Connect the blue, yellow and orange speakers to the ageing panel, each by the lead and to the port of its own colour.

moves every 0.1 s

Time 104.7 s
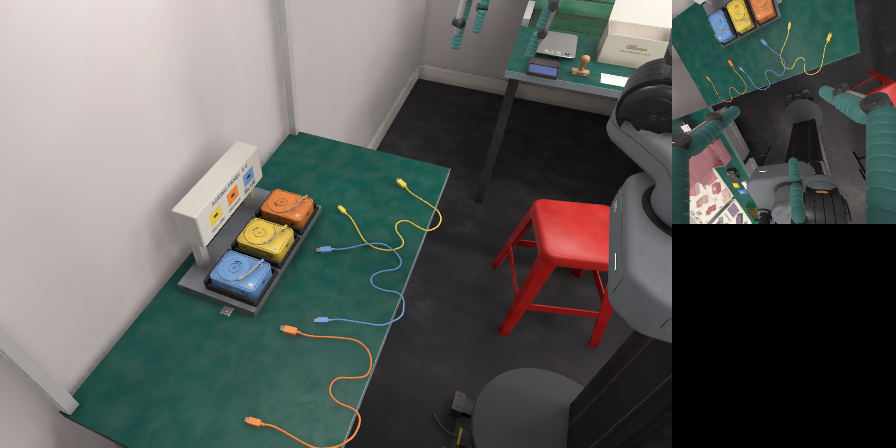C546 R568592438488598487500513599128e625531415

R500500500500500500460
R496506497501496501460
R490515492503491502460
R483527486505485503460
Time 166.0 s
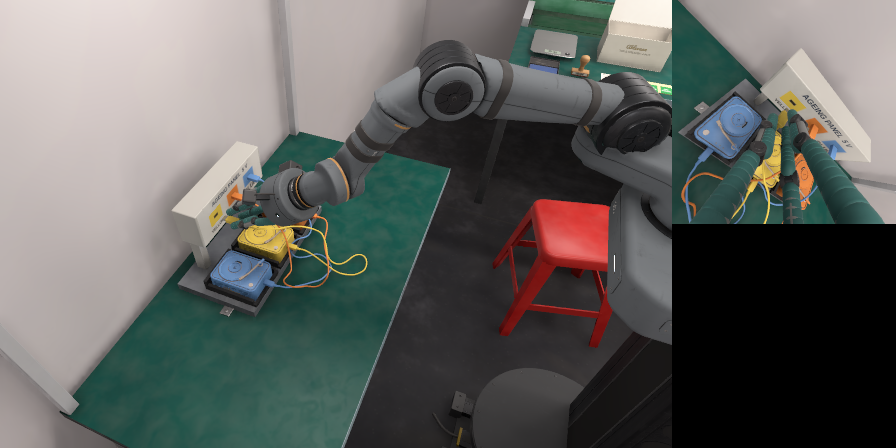C546 R452677421428562531443422525018e544587399

hold
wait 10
R497499501500499500500
R494499502
R493499502
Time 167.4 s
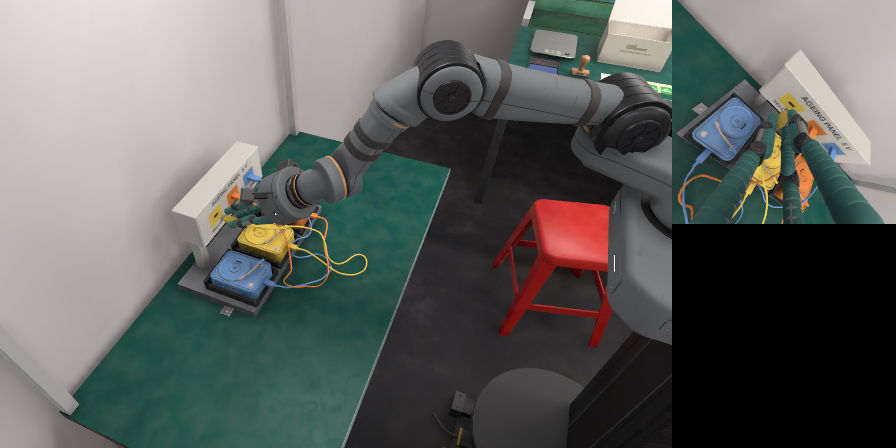C546 R450677422428562530443422524018e543587399

R493499502
R494500502
R495500503
R495500502
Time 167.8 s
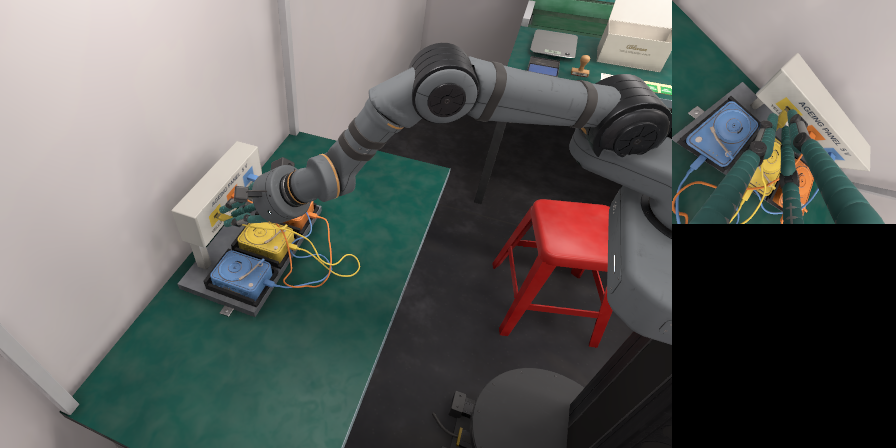C546 R448677422428562530443422524018e542588399

R495500502
R495500502
R494500503
R492501503
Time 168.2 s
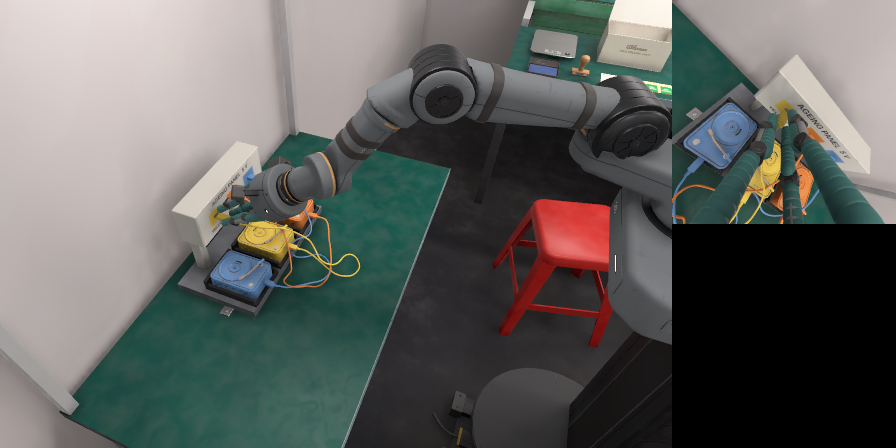C546 R447677423428563530442422524018e541589399

R491501504
R490501504
R489501505
R489501505
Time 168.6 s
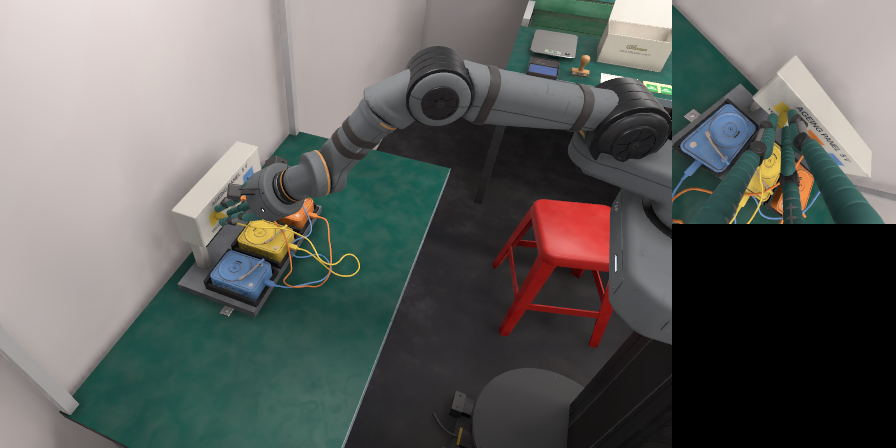C546 R445677423429563530442423525019e540590399

R493500503501500501500
R495499502
R498499501
R501499500
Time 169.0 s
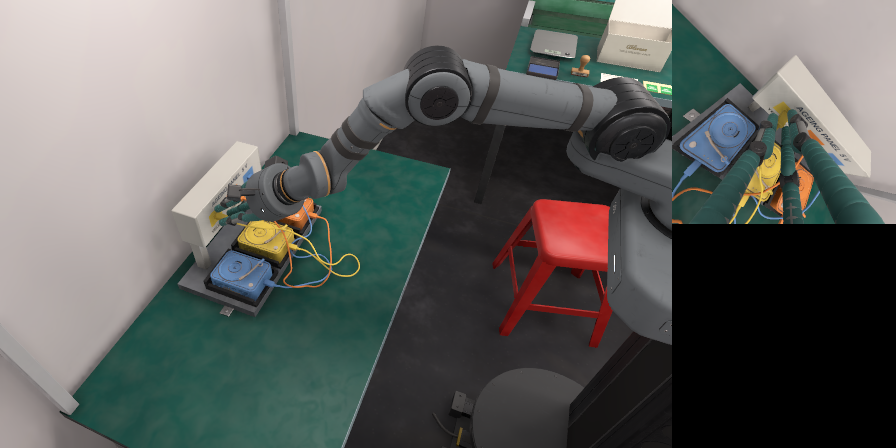C546 R445677423428563530442422524018e540589399

R502499499
R503499499
hold
hold
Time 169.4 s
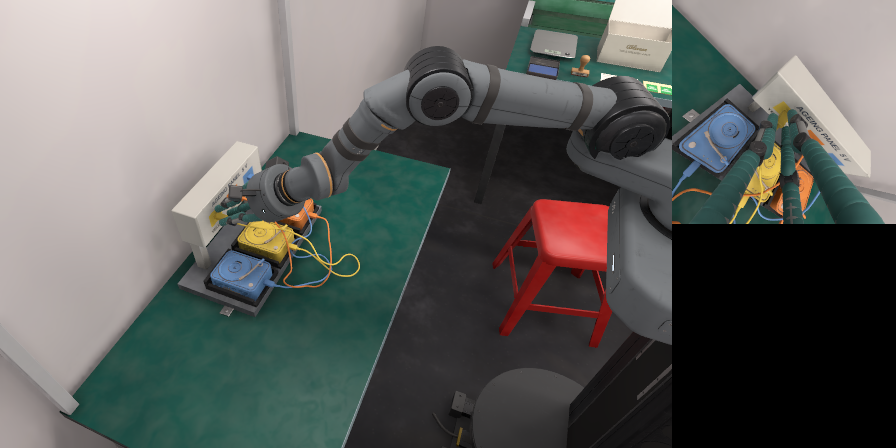C546 R445677423428562530443422524018e540589399

R501499500
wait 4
R501499500
hold
hold
